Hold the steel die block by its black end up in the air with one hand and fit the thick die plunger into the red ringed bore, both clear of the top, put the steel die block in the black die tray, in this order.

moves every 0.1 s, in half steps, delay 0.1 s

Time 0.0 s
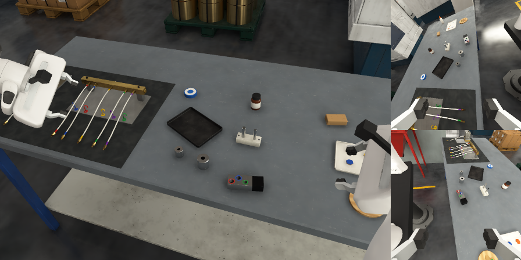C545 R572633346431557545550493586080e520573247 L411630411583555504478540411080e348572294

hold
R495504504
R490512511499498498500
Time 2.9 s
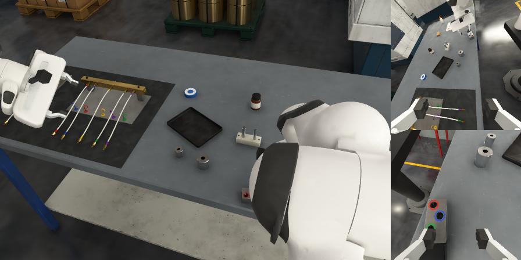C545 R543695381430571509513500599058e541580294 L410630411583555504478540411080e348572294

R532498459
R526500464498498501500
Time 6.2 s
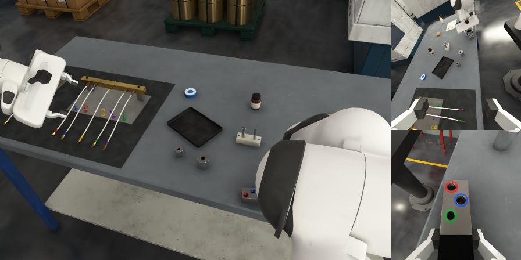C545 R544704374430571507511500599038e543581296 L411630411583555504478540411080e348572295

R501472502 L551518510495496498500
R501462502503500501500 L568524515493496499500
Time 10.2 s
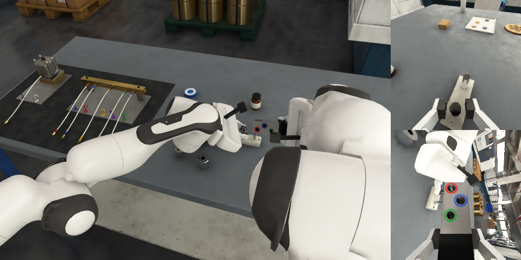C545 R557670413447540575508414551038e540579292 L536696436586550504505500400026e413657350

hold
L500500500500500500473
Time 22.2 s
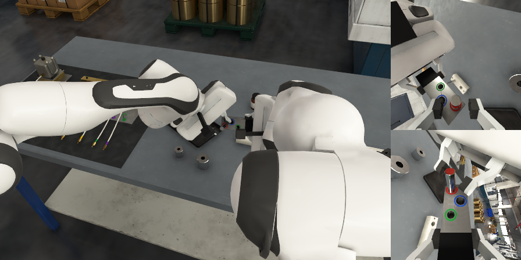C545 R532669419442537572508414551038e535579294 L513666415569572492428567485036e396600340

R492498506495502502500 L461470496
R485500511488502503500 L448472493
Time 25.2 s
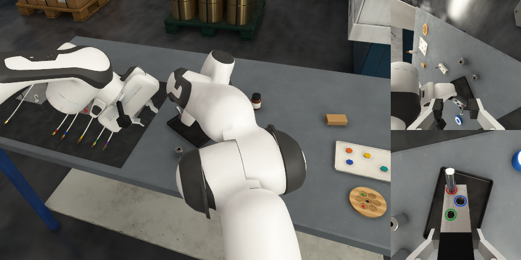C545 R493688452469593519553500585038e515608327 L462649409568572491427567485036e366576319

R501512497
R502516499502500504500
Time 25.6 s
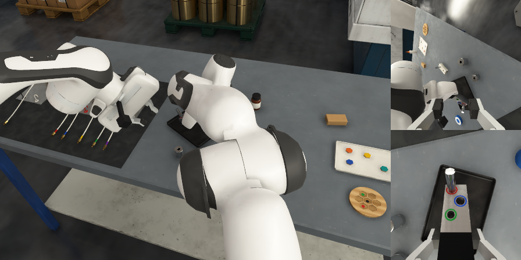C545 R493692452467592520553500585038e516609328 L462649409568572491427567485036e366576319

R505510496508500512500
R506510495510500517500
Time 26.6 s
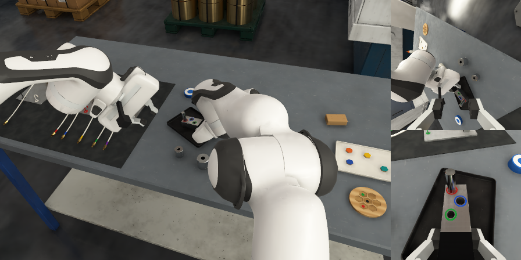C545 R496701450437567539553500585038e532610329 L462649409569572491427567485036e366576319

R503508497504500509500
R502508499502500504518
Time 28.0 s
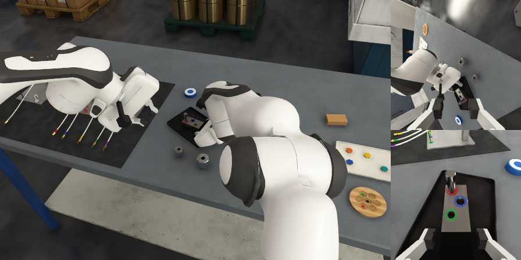C545 R497701449434562542553500585056e534610329 L462649409568572491427567485036e366576319

R514460492
R514454492
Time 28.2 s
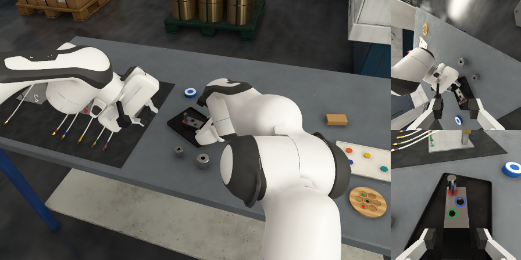C545 R498697448434562542553500585056e534607327 L462649409569572491427567485036e366576319

R514448492
R516440491
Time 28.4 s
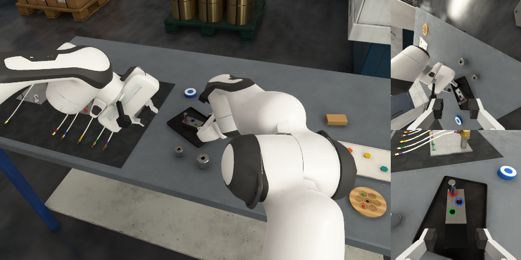C545 R500692447434562542554500584056e535604325 L462649409569572491427567485036e366576319

R517434490
R517430488
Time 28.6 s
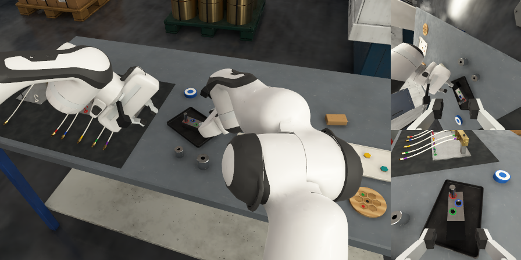C545 R502686446434562542554500584056e535600322 L462649409569572491427567485036e366576319

R516442491
R512460492
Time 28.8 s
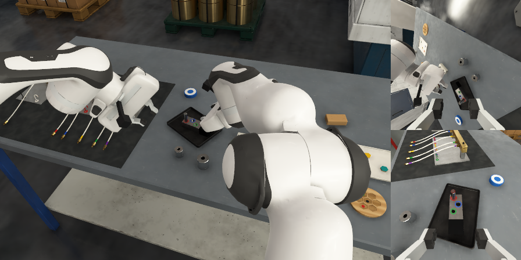C545 R504676445434562542554500584056e535595317 L462649409569572491427567485036e366576319

R505482498
R500492500
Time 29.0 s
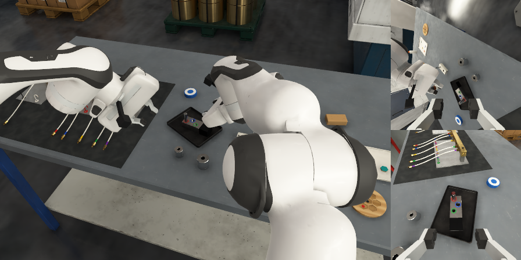C545 R505673444434562542554500584056e535594316 L462649409569572491427567485036e366576319

hold
R500500500
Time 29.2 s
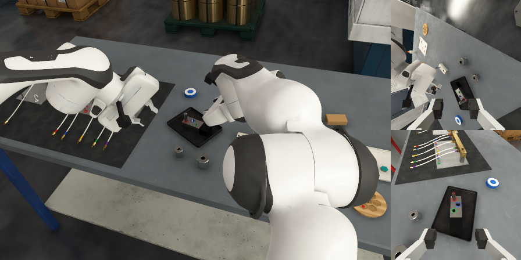C545 R505672444434562542553500585056e535594316 L462649409568572491427567485036e366576319

hold
hold
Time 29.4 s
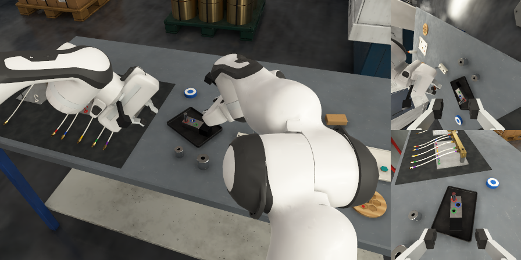C545 R505672444434562542553500585056e535594316 L462649409568572491427567485036e366576319

hold
hold
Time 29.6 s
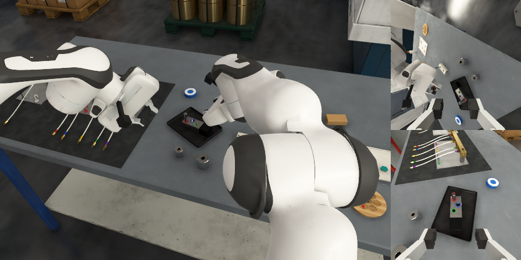C545 R505672444434562542553500585056e535594316 L462649409568572491427567485036e366576319

hold
hold
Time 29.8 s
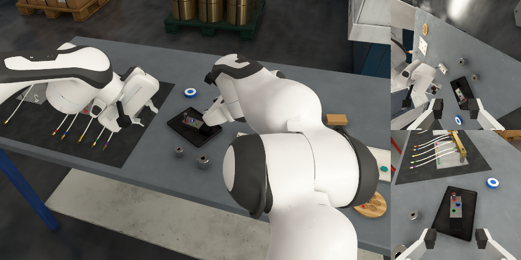C545 R505672444434562542553500585056e535594316 L462649409568572491427567485036e366576319

done
